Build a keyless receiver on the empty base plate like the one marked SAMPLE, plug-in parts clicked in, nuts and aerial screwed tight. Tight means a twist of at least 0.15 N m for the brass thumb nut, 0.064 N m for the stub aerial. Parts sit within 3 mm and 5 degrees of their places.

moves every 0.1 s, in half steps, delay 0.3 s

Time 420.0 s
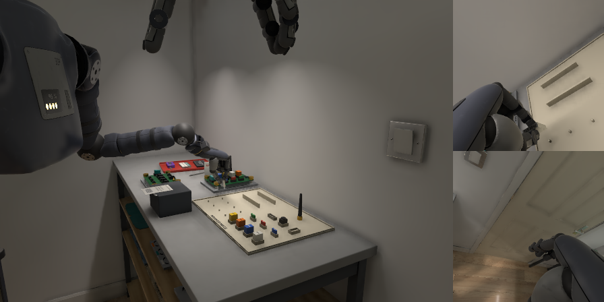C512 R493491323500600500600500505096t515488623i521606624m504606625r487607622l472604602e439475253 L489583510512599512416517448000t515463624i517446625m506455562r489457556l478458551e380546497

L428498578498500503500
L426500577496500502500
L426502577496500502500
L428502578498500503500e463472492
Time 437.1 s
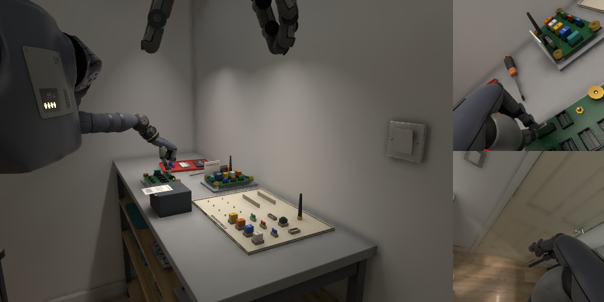C512 R493491322500600500600500505096t515488623i521606624m504606625r487607622l472604602e439475253 L436588565501600500410501457000t513460625i518452625m507456568r490459560l478460555e361531499

Lt504482493i502514494l500500498
L496522505t503498500i499497501m500500499r499500500l500500499
Lt503493498i499502499m500500503r500501503l501501502
L497516500t503490497i499505498l500500503
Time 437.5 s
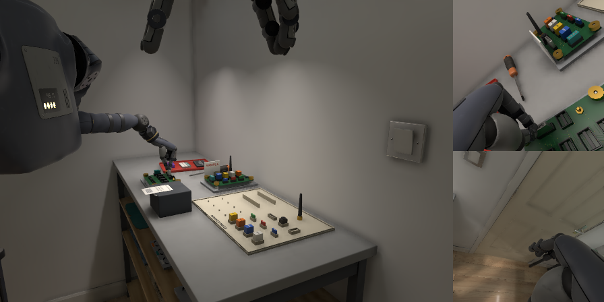C512 R493491322500600500600500505096t515488623i521606624m504606625r487607622l472604602e439475253 L436588566501600500410501457000t512459624i518453624m507456567r490459559l478460554e361531499

L496508502t506469486i504524487m500500501r500500501l500500501
L498500503t507469486i505526486m500500497r500499498l500499498
L499490502t507471487i505525487
L500490500t508476490i504521489m500500497r500500497l501499498
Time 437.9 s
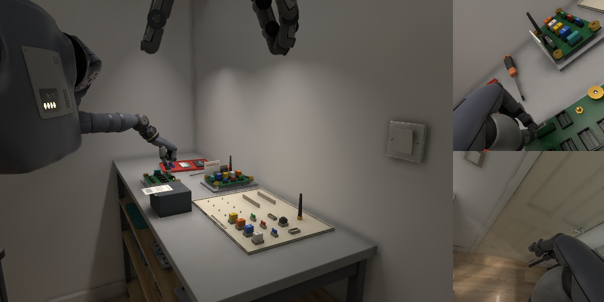C512 R493491322500600500600500505096t515488623i521606624m504606625r487607622l472604602e439475253 L436588566500600500410500457000t512459624i518452625m507456570r490460562l478460556e361531499

Lt507505502i499493502r500499498l500499498
Li498488505m500501502r500500501l500500501
L501498498t509482492i503513493m500501503r500500502l500501502
Lt510479491i503516491m499500500r499500500l501500500
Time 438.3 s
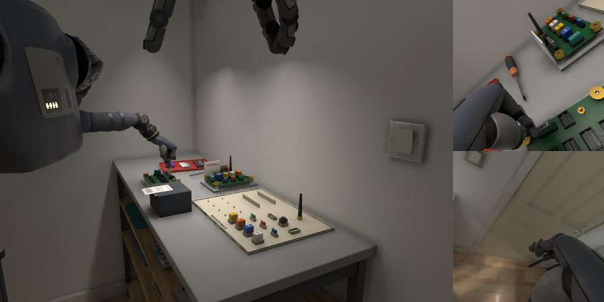C512 R493491323500600500600500505096t515488623i521606624m504606625r487607622l472604602e439475253 L436587566500600499410500457000t508449621i519462621m507455567r490459559l479459554e361530499

Lt507507504i498490504m500499498r500499498
Lt507508504m500500501r500500501l501500501e508518493
L500500500m500501504r500501504l500501503e515538484
Lt507505503i499491503m500501505r500501505l500501504e522546481
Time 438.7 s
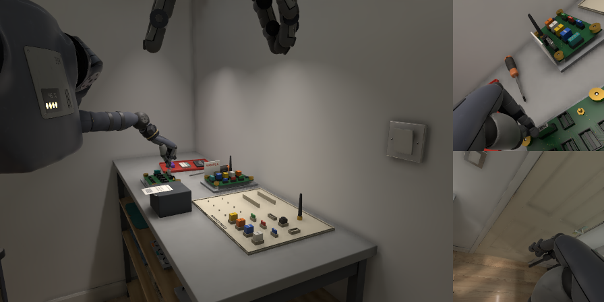C512 R493491323500600500600500505096t515488623i521606624m504606625r487607622l472604602e439475253 L436586566500600500410500457000t508449621i519461621m506455567r490458559l479459554e361530499

Lt507505502m500501505r500501504l500501503e526546479
Li500492502l500501502e523536483
Ll500500502
Lt506505502m500500501r500500501
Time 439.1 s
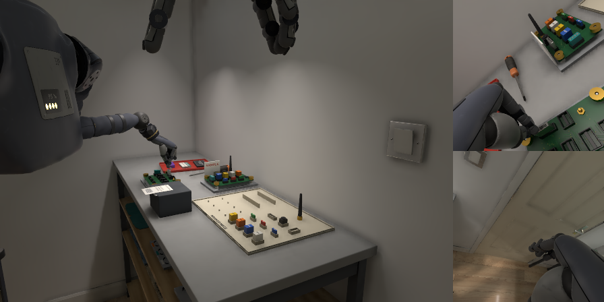C512 R493491323500600500600500505096t515488623i521606624m504606625r487607622l472604602e439475253 L436586566500600500410500457000t507452623i518456623m506456572r490459564l479460558e365539495

hold
Lt505505502i500492503m500500501
L500500500
Li501492503
L504492495t505506502i501492503
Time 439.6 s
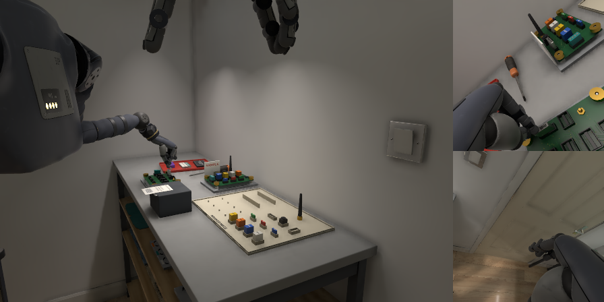C512 R493491323500600500600500505096t515488623i521606624m504606625r487607622l472604602e439475253 L436586566500600500410500457000t508453622i519457623m506457574r490460566l478461560e366541494

L508478489t504511502i500488503
L523474467t504515502i500484503
L543480440500498500500t503514501i499485501
L555488421t501507500
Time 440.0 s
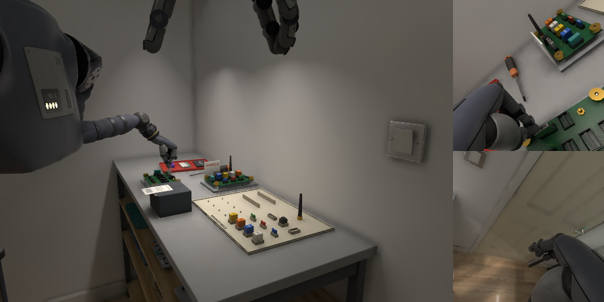C512 R493491323500600500600500505096t515488623i521606624m504606625r487607622l472604602e439475253 L437585565500600500410500457000t509454623i520454624m506457574r490460566l478461560e366541494

L561492416500498500500t501503500i499495499
L562496414500498500500i498498499
L561496416500498500500t502500500
L561498416498498499500
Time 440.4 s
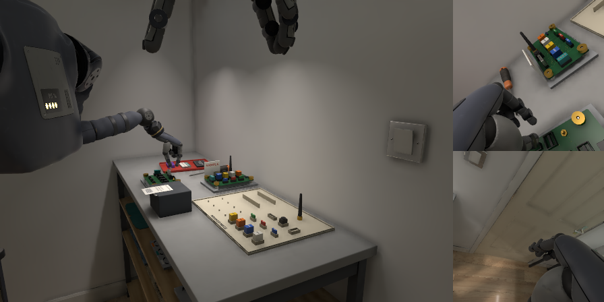C512 R493491323500600500600500505096t515488623i521606624m504606625r487607622l472604602e439475253 L447581552500600500410500456006t512468624i519439626m506457574r490460566l478461560e365543491

L561498416498498499500i499500500
L561498416500498500500
L561498416500498500500i499500500
L561500416500498500500t501500500i499500500
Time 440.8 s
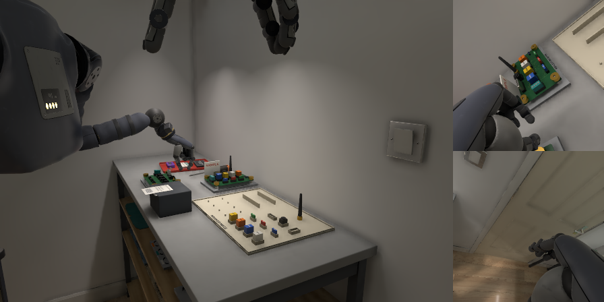C512 R493491323500600500600500505096t515488623i521606624m504606625r487607622l472604602e439475253 L461580533500600500411500454006t514469624i517438625m506457574r490460566l478461560e369548488

L561500416500498500500
L561502416498496499500
L561502416
L561502416
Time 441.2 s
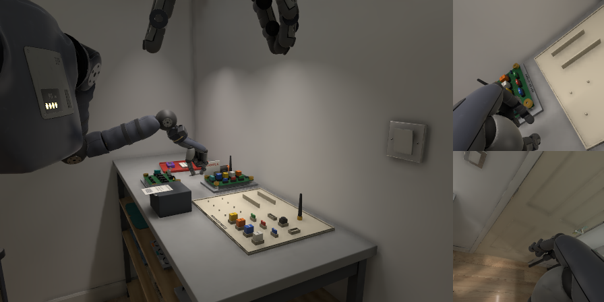C512 R493491323500600500600500505096t515488623i521606624m504606625r487607622l472604602e439475253 L473580517500600500412500453006t514469624i516438625m506457574r490460566l478461560e376553487

L561502416499498502500
L560502415
L561504416500498500500
L560506417
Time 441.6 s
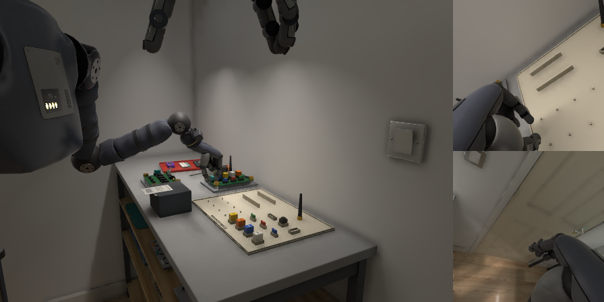C512 R493491323500600500600500505096t515488623i521606624m504606625r487607622l472604602e439475253 L488581496500600500413500451006t515469624i516438626m506457574r490460566l478461560e393560483

L558506416500498500500
L560506415498496499500
L561508416
L561510416500498500500
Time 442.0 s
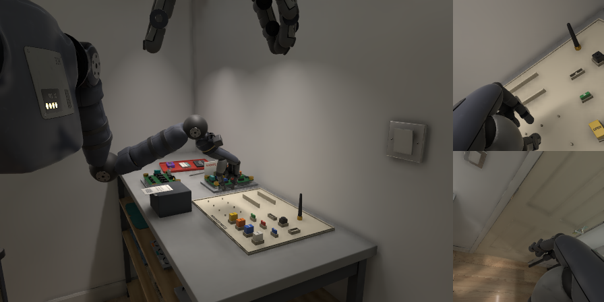C512 R493491323500600500600500505096t515488623i521606624m504606625r487607622l472604602e439475253 L502582477500600500414500449006t515469624i516438626m506457574r490460566l478461560e409565474

L561510416
L560512417500498500500e563494460
L557518418e561486476
L549524432e551484489
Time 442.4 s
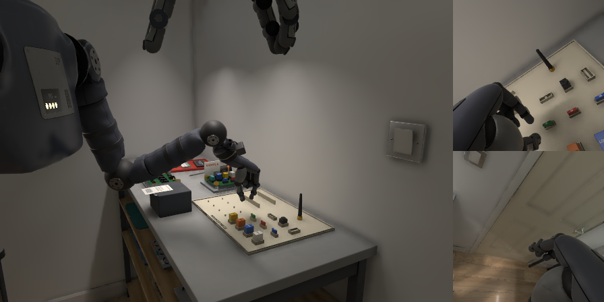C512 R493491323500600500600500505096t515488623i521606624m504606625r487607622l472604602e439475253 L516584459499600500415499447006t515469624i516438626m506457574r490460566l478461560e425567462

L535526451498498499500e537486501
L518520473e519492504
L506510492e506496502
hold
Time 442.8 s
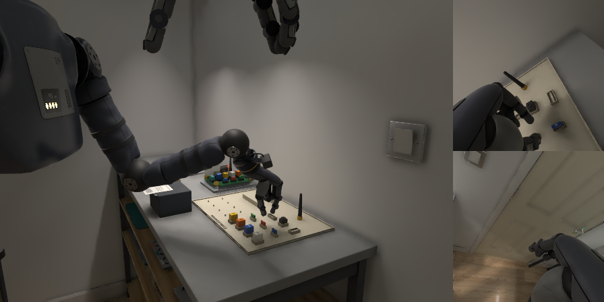C512 R493491323500600500600500505096t515488623i521606624m504606625r487607622l472604602e439475253 L527587444499600500415499447006t515469624i516438626m506457574r490460566l478461560e434565459

hold
L499502502
L500520500
L500536500501502498500
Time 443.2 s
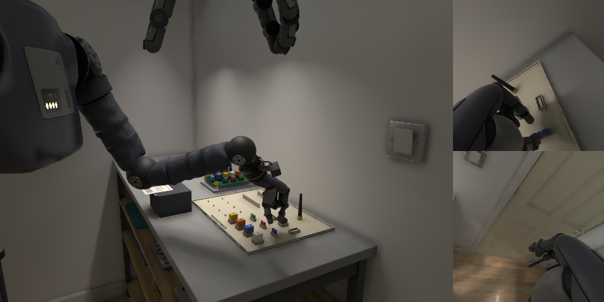C512 R493491323500600500600500505096t515488623i521606624m504606625r487607622l472604602e439475253 L529590440500600500416499446006t515469624i516438626m506457574r490460566l478461560e437563459

L497534500
L499522502
L500510500
hold
